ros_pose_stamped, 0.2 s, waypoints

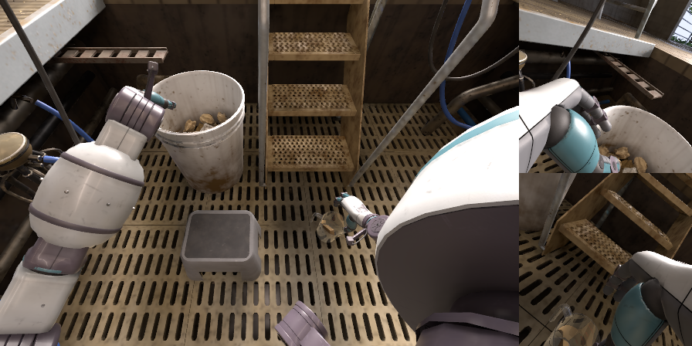R 271 -537 297, 9 -12 -99, 80 -58 14, 84, tips 21 6 153, 30 110 154, 5 110 154. L 859 -226 695, 34 -68 -65, -89 -45 0, 40, tips 21 -28 153, 30 -89 154, 6 -88 155. Camera 261 -51 1111, 40 -40 -82, -71 -71 0
right_pose: {position: {x: 0.2713, y: -0.5371, z: 0.2967}, orientation: {x: 0.890, y: 0.450, z: 0.012, w: 0.075}}
right_gripper: {position: 0.0842}
right_thumb: {thumb_x: 0.0212, thumb_y: 0.0056, thumb_z: 0.1533}
right_index: {index_x: 0.0303, index_y: 0.1102, index_z: 0.1543}
right_middle: {middle_x: 0.0054, middle_y: 0.1103, middle_z: 0.1543}
left_pose: {position: {x: 0.8587, y: -0.2263, z: 0.6951}, orientation: {x: 0.773, y: -0.477, z: 0.357, w: 0.220}}
left_gripper: {position: 0.0404}
left_thumb: {thumb_x: 0.0214, thumb_y: -0.0275, thumb_z: 0.1533}
left_index: {index_x: 0.0302, index_y: -0.0887, index_z: 0.1543}
left_middle: {middle_x: 0.0062, middle_y: -0.0879, middle_z: 0.1545}

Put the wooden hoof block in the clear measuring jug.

right_pose: {position: {x: 0.2627, y: -0.5206, z: 0.3212}, orientation: {x: 0.905, y: 0.417, z: 0.034, w: 0.081}}
right_gripper: {position: 0.0848}
right_thumb: {thumb_x: 0.0214, thumb_y: 0.0047, thumb_z: 0.1532}
right_index: {index_x: 0.0302, index_y: 0.1104, index_z: 0.1543}
right_middle: {middle_x: 0.0053, middle_y: 0.1105, middle_z: 0.1543}
left_pose: {position: {x: 0.8586, y: -0.2259, z: 0.6954}, orientation: {x: 0.769, y: -0.482, z: 0.357, w: 0.222}}
left_gripper: {position: 0.0407}
left_thumb: {thumb_x: 0.0218, thumb_y: -0.0275, thumb_z: 0.1533}
left_middle: {middle_x: 0.0052, middle_y: -0.0881, middle_z: 0.1541}
